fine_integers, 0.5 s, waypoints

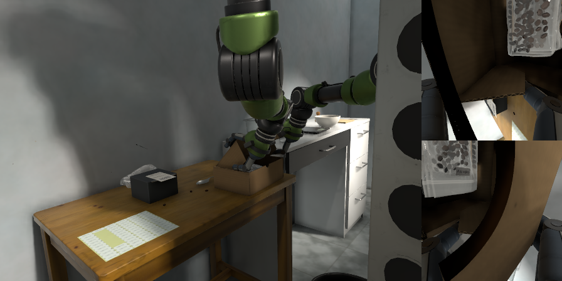R 598 -198 131, 79 36 -51, 40 34 85, 60, tips 0 -39 145, 12 38 147, -12 38 146. L 521 -5 127, 87 24 -43, -45 2 -89, 59, tips 0 38 146, 12 -37 147, -12 -38 147. Base. Camera -295 456 351, 89 -42 -18, -43 -90 -6
59757,-19830,13065,11083,20215,10571,5971,0,-3902,14544,1152,3764,14697,-1151,3795,14623,52139,-482,12675,-15740,13868,-7169,5881,0,3837,14562,1151,-3718,14657,-1152,-3789,14666,0,0,0

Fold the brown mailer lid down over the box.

58376,-22651,19434,11068,21019,9965,5664,0,-3713,14542,1152,3723,14692,-1151,3695,14673,52160,-314,12345,-15817,13848,-7077,6225,0,4322,14571,1151,-3282,14672,-1151,-3773,14672,-6,-8,0
